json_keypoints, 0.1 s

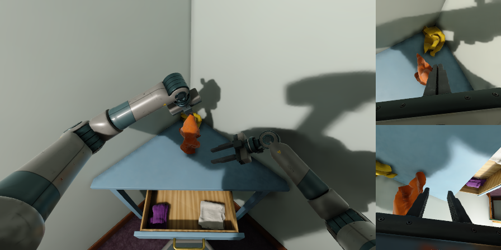R 534 -127 913, 8 79 -61, -100 6 -5, 49. L 674 -13 1055, 40 -20 -89, 30 -89 33, 2. Base. Head 0 49. Camera 134 -2 1597, 66 0 -75, 0 -100 0
{"right": {"points": [524.2, -221.6, 986.3, 568.2, -129.2, 914.7, 499.0, -125.1, 911.0]}, "left": {"points": [626.1, 10.1, 1162.6, 677.7, -23.2, 1058.9, 671.0, -3.8, 1051.6]}, "base": [0.0, 0.0, 0.000], "head": [0.000, 0.848]}

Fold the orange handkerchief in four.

{"right": {"points": [524.2, -221.1, 986.3, 568.2, -128.8, 914.6, 499.0, -124.7, 911.0]}, "left": {"points": [615.8, 5.0, 1138.5, 671.4, -23.6, 1035.5, 664.7, -4.1, 1028.7]}, "base": [0.1, 0.0, 0.000]}
